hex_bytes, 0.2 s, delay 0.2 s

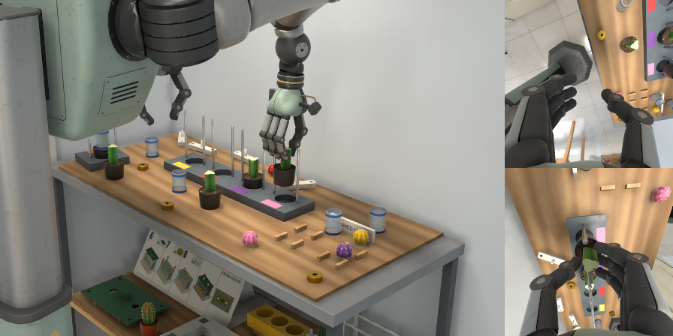R 78 589 1631, -5 100 -6, -73 -8 -68, 23, tips 0 -20 145, 23 17 146, 0 20 147, -23 17 146. L -187 469 1523, -3 100 -1, 93 3 35, 38, tips 0 29 145, 23 -27 146, 0 -27 146, -23 -27 146. Base. Camera 1578, 0 36 93, 100 -1 0

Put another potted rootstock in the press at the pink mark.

807807868800800800F048008008008008008008008008008008008007FE7FC7FF800800800B2D800800800800800800800800800800800800800800800
